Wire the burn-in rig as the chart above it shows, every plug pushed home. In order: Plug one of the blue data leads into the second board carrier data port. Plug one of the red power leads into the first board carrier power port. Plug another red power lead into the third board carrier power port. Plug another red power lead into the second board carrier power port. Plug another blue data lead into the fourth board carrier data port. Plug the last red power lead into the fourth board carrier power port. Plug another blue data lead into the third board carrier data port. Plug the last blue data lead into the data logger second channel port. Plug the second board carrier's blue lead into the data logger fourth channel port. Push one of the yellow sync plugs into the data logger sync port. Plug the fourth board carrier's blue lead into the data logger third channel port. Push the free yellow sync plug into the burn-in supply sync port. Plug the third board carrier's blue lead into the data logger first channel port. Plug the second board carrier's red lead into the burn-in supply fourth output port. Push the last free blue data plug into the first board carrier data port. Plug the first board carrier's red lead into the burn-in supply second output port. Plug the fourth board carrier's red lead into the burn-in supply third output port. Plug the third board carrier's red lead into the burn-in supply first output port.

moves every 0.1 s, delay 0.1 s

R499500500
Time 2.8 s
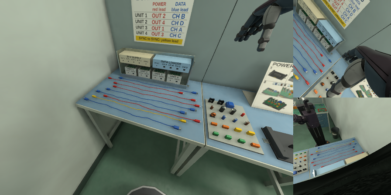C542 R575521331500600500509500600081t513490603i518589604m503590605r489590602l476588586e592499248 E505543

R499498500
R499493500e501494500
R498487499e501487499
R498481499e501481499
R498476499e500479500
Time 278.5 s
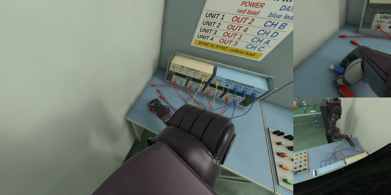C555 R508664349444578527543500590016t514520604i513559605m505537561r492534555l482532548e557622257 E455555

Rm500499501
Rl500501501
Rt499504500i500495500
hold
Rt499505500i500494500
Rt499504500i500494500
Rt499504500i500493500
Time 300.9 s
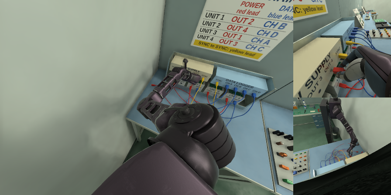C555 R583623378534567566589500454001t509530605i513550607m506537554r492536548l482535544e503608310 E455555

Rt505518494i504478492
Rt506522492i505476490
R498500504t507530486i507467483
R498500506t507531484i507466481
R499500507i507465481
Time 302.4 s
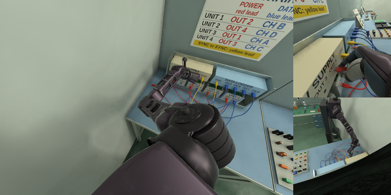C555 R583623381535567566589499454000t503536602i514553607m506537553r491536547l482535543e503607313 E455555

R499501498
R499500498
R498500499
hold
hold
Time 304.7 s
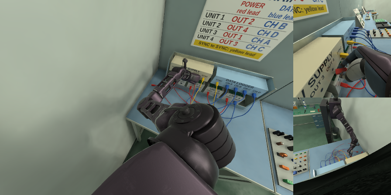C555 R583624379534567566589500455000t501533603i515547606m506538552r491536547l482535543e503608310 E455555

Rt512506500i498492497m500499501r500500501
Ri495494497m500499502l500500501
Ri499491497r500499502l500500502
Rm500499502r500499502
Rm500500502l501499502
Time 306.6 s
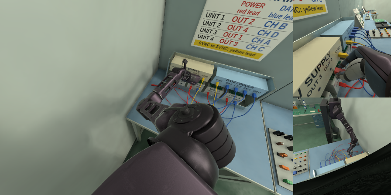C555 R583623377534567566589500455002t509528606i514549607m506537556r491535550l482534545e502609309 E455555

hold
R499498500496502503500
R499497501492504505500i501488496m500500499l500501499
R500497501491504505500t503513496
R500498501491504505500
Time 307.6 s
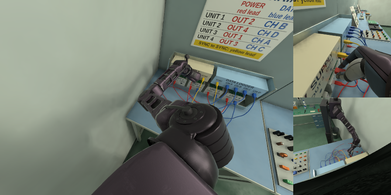C555 R583623378532578553586501449002t508529605i513549607m506537555r491535549l482535545e504602317 E455555

R500501500506503496500
R498501501509504494500
R498501502510504494500
R499501501507503496500
R499500501503501498500t504513496i502485495m500500499r500500499
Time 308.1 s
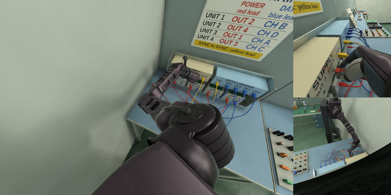C555 R583623380540569560583500444002t508529605i513549607m506537555r491535549l482535545e503605314 E455555

Rt505515496i503483494r500501498l500500499
Rt505516495i503481493m500500498
Rt505519494i504478492
R500500501t506525490i505473488
R501500502
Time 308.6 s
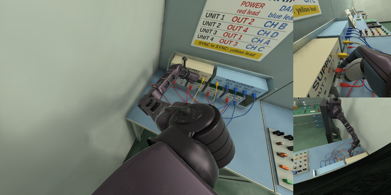C555 R583623380542567561582500443001t507530605i513549607m506537553r492536548l482535544e503606314 E455555

Rl500501499
R500500503t508524491r500500499
R499500504
R499500505
hold
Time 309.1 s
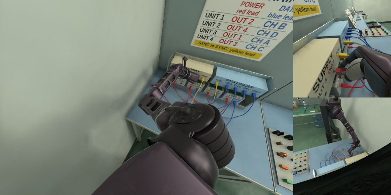C555 R584623381542567561582500443000t505532604i514549607m506537553r492536547l481536543e504606315 E455555

hold
Rt511522491
hold
hold
hold
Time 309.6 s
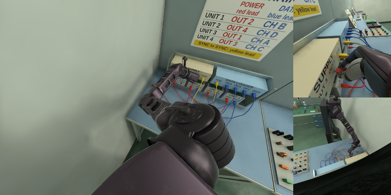C555 R584623381542567561582500443000t505533604i514550607m506537553r492536547l481536543e504605315 E455555

hold
Rt512521492
hold
R497500504
R497500505
R496501505
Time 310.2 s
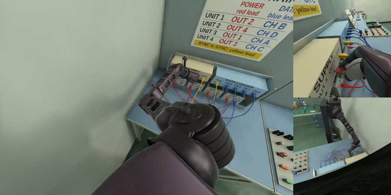C555 R584623381542567561582500443000t506532604i514550607m506537553r492536547l481536543e504605315 E455555

R496501505
Rt509523490
hold
hold
R497500506t508525489i505469485
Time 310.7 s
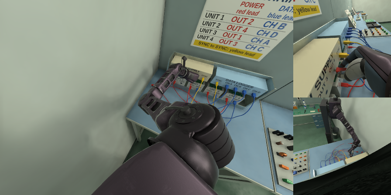C555 R583623381543567561582500443000t507533604i513551607m506537553r492536547l481536543e504605315 E455555

R497501507t509526488i506467484
R497501508t509526488
R497501509
hold
hold
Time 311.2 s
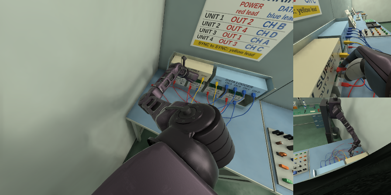C555 R583623382543567561582500442000t506533604i513552607m506537553r492536547l481536543e504605316 E455555

hold
hold
R497502508t510528486i508463481
R496502510t510529485
R496502511i508462480
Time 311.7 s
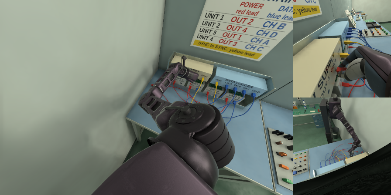C555 R583623383543567561582500442000t506534604i513552607m506537553r492536547l481536543e504605317 E455555

R496502512
hold
R497503509
R499503505
R500502502
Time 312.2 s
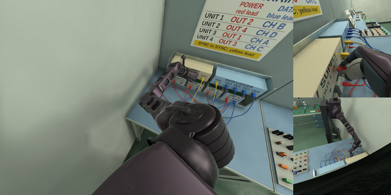C555 R583623383543567561582500442000t505536603i512554608m506537553r492536547l481536543e505605317 E455555

R501502499
R501502498
R499501499
hold
R499500500
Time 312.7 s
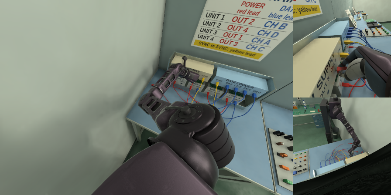C555 R584623381542567561582500443000t506536603i513553608m506537553r492536547l481536543e504605314 E455555

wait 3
Rt508521491i505470488
Rt502507498i501489498
Rt500499500i500501500
Rt500497500i500503500
Rt501495500i500505500
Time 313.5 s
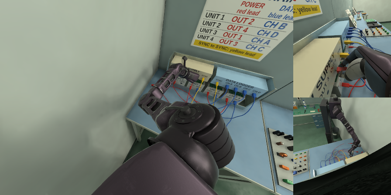C555 R584623381542567561582500443000t505534603i513554608m506537553r492536547l481536543e504605314 E455555

Rt504488500i499507497m500500502r500499504l500499503
Rt506490501i499504497m500499506r500499503l501498504
Rt506493501i500500498m499500506r500498506l500499503
R499499497t504498501i500497500m499500505r500500503l501499504
R497501491500496500500m500500504r500500503
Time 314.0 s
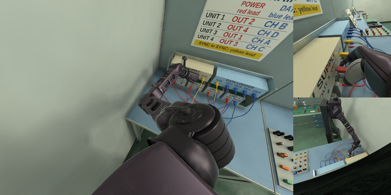C555 R584624381542567561582500443012t510523604i512560605m506537558r492535550l482534546e504605314 E455555

R495503485500492500500i500497500r500500502l500500501
R495504482500491500500m500500502l500500501
R495503483500492500500m500500501r500500502l500500501
R497502489500495500500
Rm500500501r500500501
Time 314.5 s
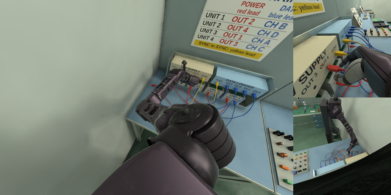C555 R581625374534567566589500455011t512523605i513556605m505537562r492534554l482533549e500610306 E455555

hold
hold
R500500498t500506500i500495500l501499501
R501500498
Ri500495500
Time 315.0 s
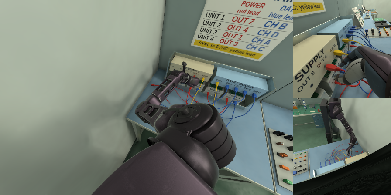C555 R581626374533567566589500455010t512524605i513555605m505536562r492534555l482533549e500611306 E455555

Rt501506500i501494500
Rt501505500i501495500
R500499499t501505500i501494500
Rt500506500i501494500
Rt500505498i500495498
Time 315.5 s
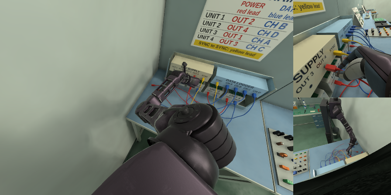C555 R582626374533567566589500455000t513532605i514548606m505537562r492534555l483533550e501611306 E455555

Rt501512496i502489496m500500498r500500498l500500498
Rt502519492i503481492m500500497
R499498501t502520492i504480492r500500497
R498496502m500500497l501500498
R499497504t502513495i502486494m500500497r500500498
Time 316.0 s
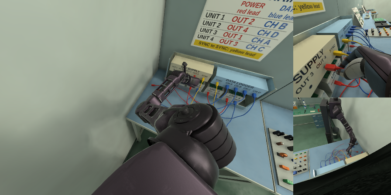C555 R582625374533567566589500455000t511538603i514542605m505537560r492534553l482533548e500610306 E455555

R500499506t503515494i503484493r500500498l501500498
R501500508t504516494i503483492m500500497r500500498l500500498
R502500509r500500498l500500498
R502500511m500500497r500500498l500500498
R502500513r500500498
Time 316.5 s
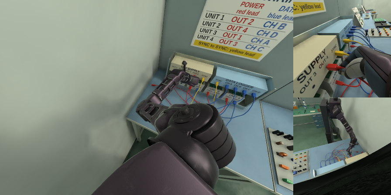C555 R582625377533567566589500454000t508540603i514543605m505537556r492534550l483533545e502610309 E455555

R502500514m500500498r500501498l500501499
R502501510m500501499l500501499
hold
Rr499501499l500501499
R500499500
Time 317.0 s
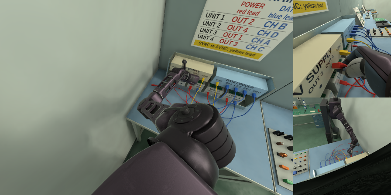C555 R583626379533567566589500455000t507542602i515539604m505538551r492535548l482534544e503609310 E455555

R499498496
R498497492r500501499l500501500
R497496490
R498497492
Rt507510496i501489495
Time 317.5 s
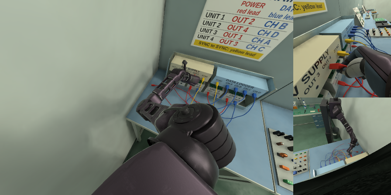C555 R582625376533567566589500455000t507542602i516538603m505538552r491536547l482535543e501610307 E455555

Rt507511495i502488494
hold
Rt507512495
hold
hold
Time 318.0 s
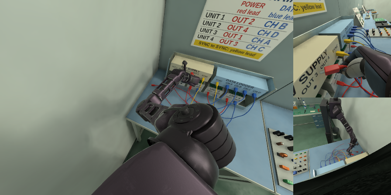C555 R582625376533567566589500455000t507543602i515536603m505538552r491536547l482535543e501610307 E455555

R499499499
hold
hold
hold
R500499499t507509496i501492496e492492507
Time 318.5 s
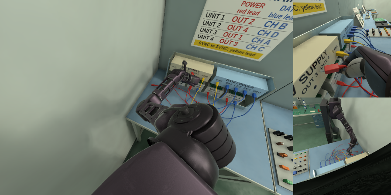C555 R582625376533567566589500455000t507543602i515536603m505538552r491536547l482535543e501610307 E455555

Rt507507497i501494497e480476517
Rt507506498i501496498e474464524
Rt506504499i500497499e477458526
Re483456527
R500499499t504503499i498498499e489453527
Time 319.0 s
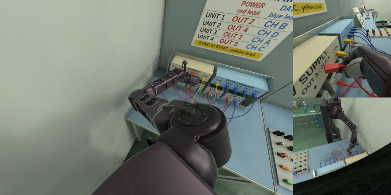C555 R582625376533567567589501455000t509543602i517536603m505538552r491536547l482535543e490592319 E455555

Rt505506499i499494497e496451526
Re502451524
Ri501495498e507456521
Re509464517
R500499498e509475512
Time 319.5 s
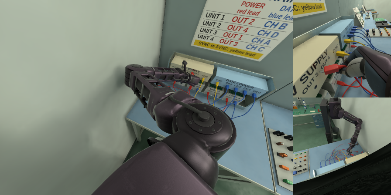C555 R582625376533567567589500455000t507542603i516535603m505538553r491536547l482535543e490572329 E455555

Rt506506499i500498499e507485507
Rt505503500i499500500m500499501r500500501e506490505
Rt506503500m500499503r500499502l500499502e504494503
Rt506505499i500499499r500499503e502495502
Rm500499503e503497502
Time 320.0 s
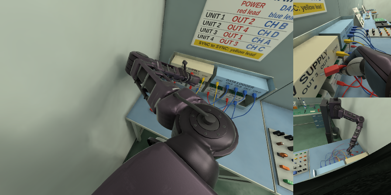C555 R582625376533567566589500455000t506541604i515536603m505538554r492536548l482535543e493564332 E455555

Rl501499501e503497502
Rr500500501
Ri500498500m500499502l501500501e502497502
R499499497t507506498i500497499
R497500492t507507498i500496498m500499501r500500499l500501499e496501498
